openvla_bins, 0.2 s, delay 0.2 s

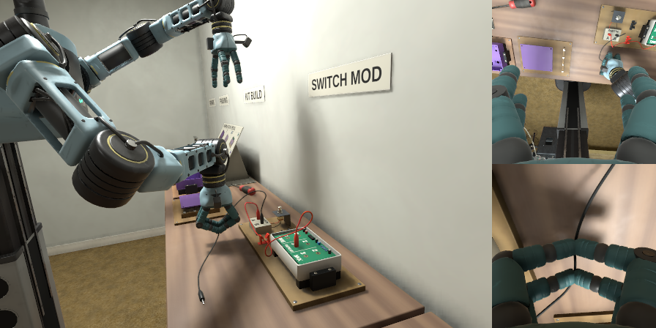R -72 184 756, 7 97 21, -98 11 -15, 0, tips 19 -3 109, 19 6 109, -19 5 110, -19 -5 110. L -60 -253 858, 7 98 21, 37 16 -91, 112, tips 19 66 131, 19 -66 131, -19 -66 131, -19 66 131. Base. Camera 361, -7 -98 -21

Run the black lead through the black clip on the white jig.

154 123 121 127 123 126 0 128 128 128 128 128 128 128 128 128 128 128 128 128 128 128 128 128 128 255 128 128 128 128 128 128 128 128 128 128 128 128 128 128 128
